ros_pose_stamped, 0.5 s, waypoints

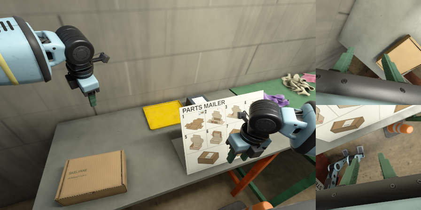R 337 -339 161, 0 -1 -100, -1 -100 1, 43. L 579 161 324, 29 18 -94, -81 -48 -34, 62. Base. Head -10 40. Camera 121 -14 635, 75 -13 -64, -17 -98 0
right_pose: {position: {x: 0.3370, y: -0.3392, z: 0.1612}, orientation: {x: 1.000, y: -0.006, z: -0.001, w: 0.004}}
right_gripper: {position: 0.0433}
left_pose: {position: {x: 0.5793, y: 0.1614, z: 0.3235}, orientation: {x: -0.856, y: 0.487, z: -0.084, w: 0.151}}
left_gripper: {position: 0.0622}
base: {forward: 0.0000, left: 0.0000, turn_left: 0.000}
head: {pan: -0.175, tilt: 0.697}

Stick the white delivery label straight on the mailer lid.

right_pose: {position: {x: 0.3370, y: -0.3395, z: 0.1610}, orientation: {x: 1.000, y: -0.006, z: -0.002, w: 0.004}}
left_pose: {position: {x: 0.5793, y: 0.1615, z: 0.3236}, orientation: {x: -0.856, y: 0.487, z: -0.084, w: 0.151}}
base: {forward: 0.0439, left: -0.0841, turn_left: -0.114}
head: {pan: -0.172, tilt: 0.698}
